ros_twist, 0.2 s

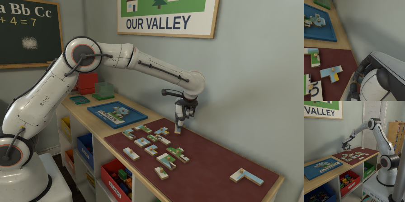R 713 -114 59, -2 0 -100, 70 71 -2, 0, tips 24 51 154, 26 79 156, 9 64 89, -14 61 79, -31 60 72. Base. Camera 50 -639 479, 63 70 -33, 75 -65 5

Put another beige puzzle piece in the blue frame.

twist: {linear: {x: -0.011, y: 0.187, z: -0.001}, angular: {x: 0.00, y: 0.01, z: -1.07}}
gripper: {position: 0.000}
thumb: {thumb_x: 0.000, thumb_y: 0.000, thumb_z: 0.000}
index: {index_x: 0.000, index_y: 0.000, index_z: 0.000}
middle: {middle_x: 0.000, middle_y: 0.000, middle_z: 0.000}
ring: {ring_x: 0.000, ring_y: 0.000, ring_z: 0.000}
little: {little_x: 0.000, little_y: 0.000, little_z: 0.000}
cmd_vel: {linear: {x: 0.000, y: 0.000}, angular: {z: 0.00}}
